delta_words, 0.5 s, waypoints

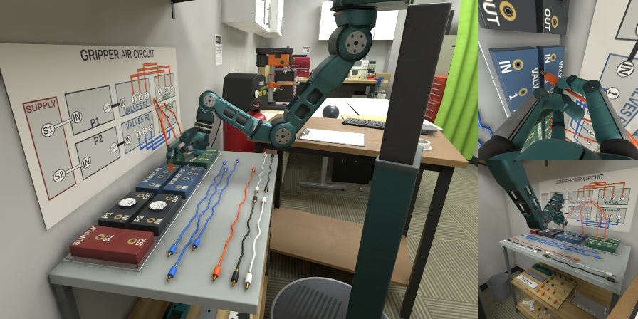R -231 359 913, -74 67 9, -53 -65 54, 16, tips 0 29 104, 6 3 148, -11 6 150. Base. Camera 1350, 0 36 93, 100 0 0

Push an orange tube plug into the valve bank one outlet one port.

R left 51 down 23 away 61 tipaway 18 ccw 8 tipleft 12 close 3i483490486m511494494 B500500500
